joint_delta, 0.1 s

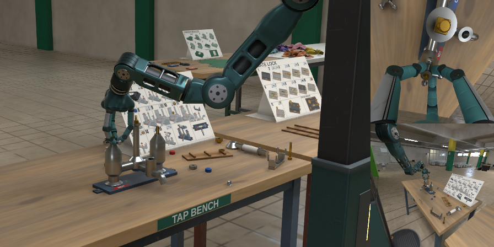R joints -40 31 80 -33 -85 -128, 509 282 1016, 3 2 -100, -96 28 -2, 14, tips 0 -21 151, 4 3 151, -16 10 152. Torso joints 825. Base. Camera -798 1283 1465, 69 -68 -24, -70 -71 1

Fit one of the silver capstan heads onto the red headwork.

R500500499499500501486t500503499i499498498m504496498 B500500500
